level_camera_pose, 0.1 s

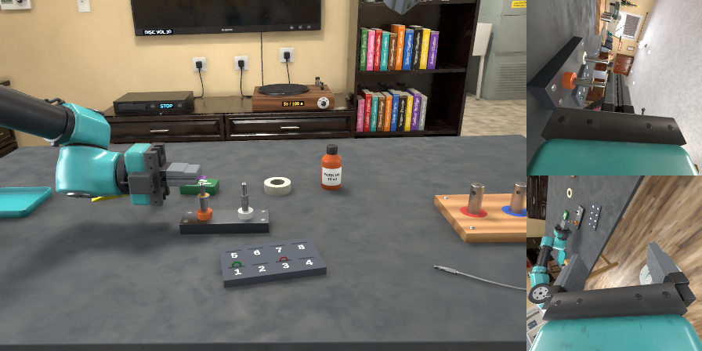R 91 10 125, 10 74 67, 63 47 -62, 94. L -127 262 656, 100 1 -7, 1 -100 0, 0. Camera 1155, -1 38 93, 100 3 0
R523503281510574567563547438094 L468565414600501493501400500000

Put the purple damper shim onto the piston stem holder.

L468567414600501493501400499000
